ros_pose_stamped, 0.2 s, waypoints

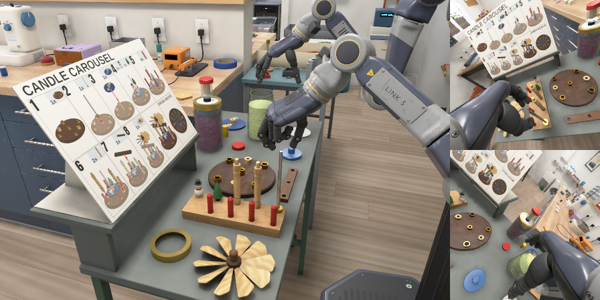R 451 -170 1038, 0 0 -100, 100 9 0, 96, tips 15 -12 123, 21 106 124, 4 106 125, -13 107 122, -28 104 102. L 403 204 1012, 2 -14 -99, -98 -17 0, 29, tips 15 -25 124, 23 -69 126, 7 -69 125, -10 -40 66, -22 -39 59. Base. Camera 350 927 1380, 22 -85 -47, -97 -23 -2
right_pose: {position: {x: 0.4513, y: -0.1701, z: 1.0384}, orientation: {x: 0.676, y: 0.737, z: 0.000, w: 0.001}}
right_gripper: {position: 0.0960}
right_thumb: {thumb_x: 0.0149, thumb_y: -0.0120, thumb_z: 0.1231}
right_index: {index_x: 0.0211, index_y: 0.1056, index_z: 0.1242}
right_middle: {middle_x: 0.0040, middle_y: 0.1063, middle_z: 0.1253}
right_ring: {ring_x: -0.0125, ring_y: 0.1067, ring_z: 0.1216}
right_little: {little_x: -0.0282, little_y: 0.1044, little_z: 0.1022}
left_pose: {position: {x: 0.4025, y: 0.2040, z: 1.0125}, orientation: {x: 0.765, y: -0.641, z: 0.053, w: 0.045}}
left_gripper: {position: 0.0295}
left_thumb: {thumb_x: 0.0148, thumb_y: -0.0246, thumb_z: 0.1243}
left_index: {index_x: 0.0233, index_y: -0.0690, index_z: 0.1257}
left_middle: {middle_x: 0.0067, middle_y: -0.0692, middle_z: 0.1251}
left_ring: {ring_x: -0.0100, ring_y: -0.0403, ring_z: 0.0661}
left_little: {little_x: -0.0216, little_y: -0.0395, little_z: 0.0591}
base: {forward: 0.0000, left: 0.0000, turn_left: 0.000}

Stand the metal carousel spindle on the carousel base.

right_pose: {position: {x: 0.4513, y: -0.1700, z: 1.0385}, orientation: {x: 0.676, y: 0.737, z: 0.000, w: 0.001}}
left_pose: {position: {x: 0.4028, y: 0.2040, z: 0.9999}, orientation: {x: 0.765, y: -0.641, z: 0.052, w: 0.046}}
left_gripper: {position: 0.0201}
left_thumb: {thumb_x: 0.0148, thumb_y: -0.0296, thumb_z: 0.1243}
left_index: {index_x: 0.0233, index_y: -0.0630, index_z: 0.1257}
left_middle: {middle_x: 0.0068, middle_y: -0.0642, middle_z: 0.1250}
left_ring: {ring_x: -0.0101, ring_y: -0.0404, ring_z: 0.0656}
left_little: {little_x: -0.0213, little_y: -0.0395, little_z: 0.0591}
base: {forward: 0.0001, left: -0.0001, turn_left: 0.000}
